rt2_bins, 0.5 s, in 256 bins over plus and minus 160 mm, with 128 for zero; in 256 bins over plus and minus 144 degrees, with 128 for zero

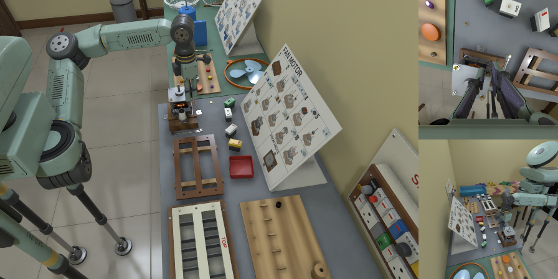R 585 313 130, 0 -1 -100, 23 -97 1, 14. Base. Camera 571 -477 770, 6 66 -75, 99 -14 -4

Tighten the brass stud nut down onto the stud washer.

0 125 132 128 128 128 183 225 128 128 128
